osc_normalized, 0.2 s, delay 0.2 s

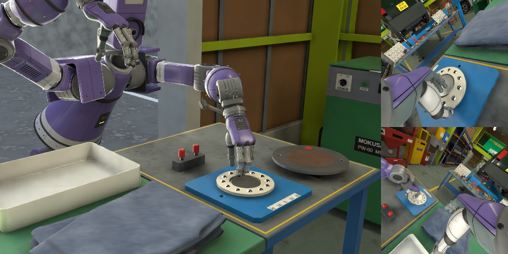R 434 -356 353, 0 0 -100, 100 0 0, 96, tips 15 -12 123, 21 106 124, 4 106 125, -13 107 122. L 674 -142 47, -1 1 -100, -77 64 1, 47, tips 15 -18 124, 24 -82 125, 7 -77 125, -10 -41 65. Base. Camera 1135 -1159 505, -49 82 -30, 85 52 1

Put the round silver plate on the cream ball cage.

[0.000, 0.000, 0.000, 0.000, 0.000, 0.000, -1.00, 0.000, 0.000, 0.000, 0.000, 0.000, 0.000, 0.000, 0.000, 0.000, 0.000, 0.000, 0.000, -0.001, 0.001, 0.059, 0.000, 0.000, 0.000, 0.11, 0.000, 0.000, 0.000, 0.000, 0.000, 0.000, 0.000, 0.000, 0.000, 0.000, 0.000, 0.000, 0.000, 0.000, 0.000]
